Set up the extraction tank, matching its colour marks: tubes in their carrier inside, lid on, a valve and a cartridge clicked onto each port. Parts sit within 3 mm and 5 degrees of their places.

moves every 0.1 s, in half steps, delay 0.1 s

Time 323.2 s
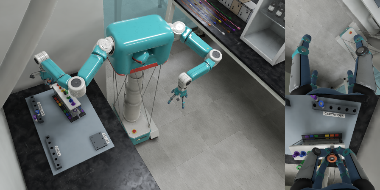C551 R379804511500600500512500599007t500489623i510500623m500509623r489500622e435757465 L594826506500600500410500456126t500573623i573500623m500427623r427500623e647768555

R555504543e516502495
R532520527500498500500e506514501
R512518511
hold
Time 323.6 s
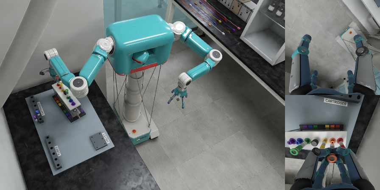C551 R388806518499600500509500600007t500489623i510500623m500509623r489500622e437758464 L594826506500600500410500456126t500573623i573500623m500427623r427500623e647767555

R498500501501500497500
hold
R498498501500500500500
hold
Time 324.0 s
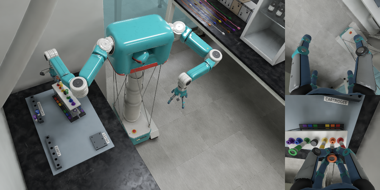C551 R388807518500600500509500600007t500489623i510500623m500509623r489500622e437758465 L593826506500600500410500456126t500573623i573500623m500427623r427500623e647767555

R499506503
R499514503
R499518503
R498516501
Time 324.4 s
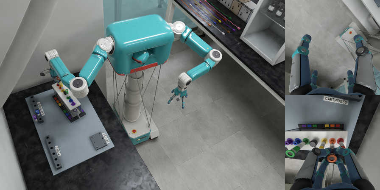C551 R388809518500600500509500600007t500489623i510500623m500509623r489500622e437759465 L593826506500600500410500456126t500573623i573500623m500427623r427500623e647767555

R499514503
R499510503
R500506500
hold
